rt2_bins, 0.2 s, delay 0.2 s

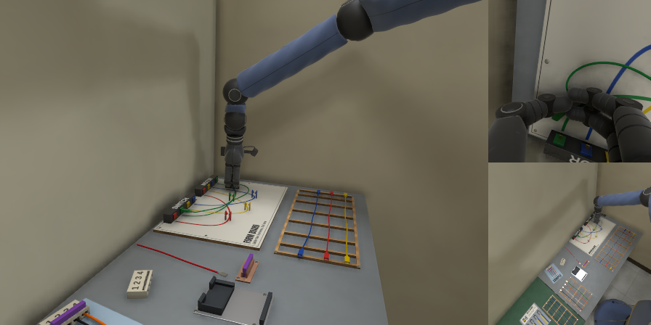R 681 -877 13, 2 -18 -98, -1 98 -18, 0, tips 0 -8 159, 15 6 160, -15 5 160. Base. Camera 538 330 446, 8 -96 -27, -99 -10 4

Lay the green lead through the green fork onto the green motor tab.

0 129 127 129 150 115 163 255 128 128 128 128 128 128 128 128 128 128 128 128
